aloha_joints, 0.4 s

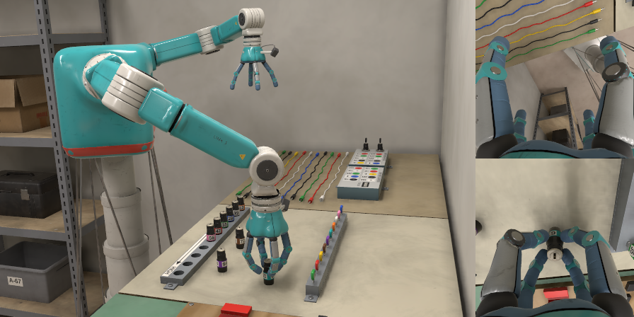R joints 31 88 -62 79 98 -58 78, 353 -629 38, -1 0 -100, 15 -99 0, 24, tips 0 -19 123, 19 0 123, 0 19 123, -20 0 123. L joints 94 41 -64 90 -80 101 -19, 459 108 341, 0 0 -100, 0 -100 0, 126, tips 0 73 123, 73 0 123, 0 -73 123, -73 0 123. Torso joints 517. Base. Camera 185 -1582 498, 12 97 -23, 99 -13 -5
[1.637, 0.714, -1.115, 1.578, -1.395, 1.768, -0.339, 1.00, 0.000, 0.073, 0.123, 0.073, 0.000, 0.123, 0.000, -0.073, 0.123, -0.073, 0.000, 0.123, 0.547, 1.530, -1.091, 1.374, 1.703, -1.011, 1.357, 0.19, 0.000, -0.019, 0.123, 0.019, 0.000, 0.123, 0.000, 0.019, 0.123, -0.020, 0.000, 0.123, 0.517, 0.000, 0.000, 0.000]

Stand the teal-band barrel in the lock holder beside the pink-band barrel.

[1.633, 0.714, -1.117, 1.580, -1.398, 1.765, -0.339, 1.00, 0.000, 0.073, 0.123, 0.073, 0.000, 0.123, 0.000, -0.073, 0.123, -0.073, 0.000, 0.123, 0.563, 1.502, -1.137, 1.342, 1.706, -0.978, 1.347, 0.02, 0.000, -0.006, 0.117, -0.001, 0.000, 0.114, 0.000, -0.001, 0.113, -0.001, 0.000, 0.114, 0.520, 0.000, 0.000, 0.000]
